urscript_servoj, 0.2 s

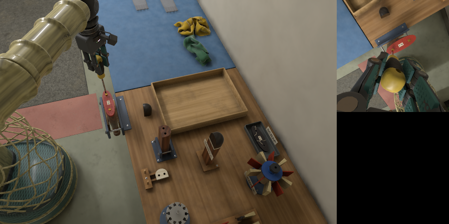R joints 122 20 74 107 -63 -79 -71, 622 88 316, 1 -1 -100, -50 -87 0, 30. Torso joints 643. Base. Camera 821 -524 983, 5 53 -85, 100 -2 5
servoj([2.1286, 0.3545, 1.2882, 1.8620, -1.0919, -1.3755, -1.2331])
rq_move(186)
set_torso([0.643])
set_base([0.000, 0.000, 0.0000])

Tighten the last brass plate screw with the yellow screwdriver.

servoj([2.0679, 0.3698, 1.3554, 1.8614, -1.1359, -1.4274, -1.6742])
rq_move(255)
set_base([0.000, 0.000, 0.0001])
